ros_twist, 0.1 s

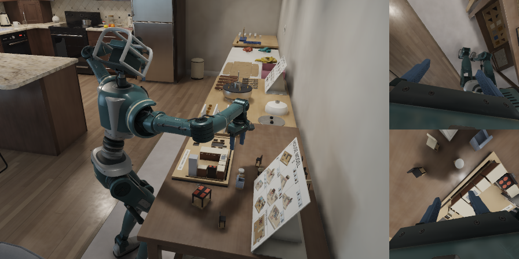R 429 -418 143, 0 0 -100, -98 -19 0, 66. L 255 330 322, 0 0 -100, 0 -100 0, 110. Base. Camera -426 -1326 855, 49 74 -46, 84 -55 1

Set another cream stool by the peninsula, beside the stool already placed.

right_twist: {linear: {x: 0.097, y: -0.220, z: -0.001}, angular: {x: 0.02, y: -0.02, z: -1.48}}
right_gripper: {position: 0.066}
left_twist: {linear: {x: 0.000, y: 0.000, z: 0.000}, angular: {x: 0.00, y: 0.00, z: 0.00}}
left_gripper: {position: 0.110}
cmd_vel: {linear: {x: 0.000, y: 0.000}, angular: {z: 0.00}}
